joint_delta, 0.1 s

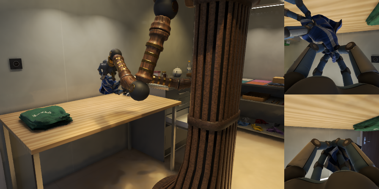R joints -43 1 5 100 -31 -43 -11, 690 110 986, 86 23 -45, 13 76 63, 0, tips 0 -8 175, 11 -1 176, 0 11 176, -11 -1 176. L joints -90 -22 81 126 17 -68 -36, 694 211 1110, 77 -20 -61, -24 79 -56, 8, tips 0 14 174, 13 0 172, 0 -14 172, -9 4 171. Torso joints 549. Base. Camera -596 1129 1319, 68 -70 -22, -72 -69 0

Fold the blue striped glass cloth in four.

R508492505530531478463500t500523482i463501469m500462468r538501468 L514487490484522520485492t500479485i470500478m500530478r526496480 B500500500
